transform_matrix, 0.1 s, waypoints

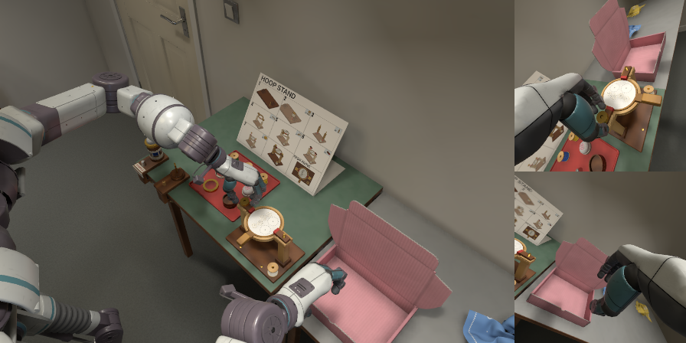R 666 -324 324, 34 3 -94, 88 34 33, 56, tips 21 20 153, 30 96 155, 6 96 154. L 640 97 184, -1 -1 -100, -95 32 1, 33, tips 21 -31 153, 34 -84 154, 9 -85 154. Base. Camera 429 -628 1164, 22 62 -75, 93 -36 -3
right matrix: -0.327 0.881 0.341 0.666 0.940 0.339 0.027 -0.324 -0.092 0.329 -0.940 0.324; gripper: 0.056; thumb: 0.021 0.020 0.153; index: 0.030 0.096 0.155; middle: 0.006 0.096 0.154
left matrix: -0.321 -0.947 -0.010 0.640 -0.947 0.321 -0.009 0.097 0.011 0.007 -1.000 0.184; gripper: 0.033; thumb: 0.021 -0.031 0.153; index: 0.034 -0.084 0.154; middle: 0.009 -0.085 0.154
base: 0.000 0.000 0.000

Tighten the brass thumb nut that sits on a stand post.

right matrix: -0.327 0.881 0.340 0.667 0.940 0.339 0.027 -0.324 -0.092 0.329 -0.940 0.324; gripper: 0.055; thumb: 0.022 0.020 0.153
left matrix: 0.229 -0.973 0.002 0.641 -0.973 -0.229 0.001 0.096 0.000 -0.002 -1.000 0.183; gripper: 0.026; thumb: 0.021 -0.036 0.153; index: 0.034 -0.080 0.154; middle: 0.009 -0.080 0.154
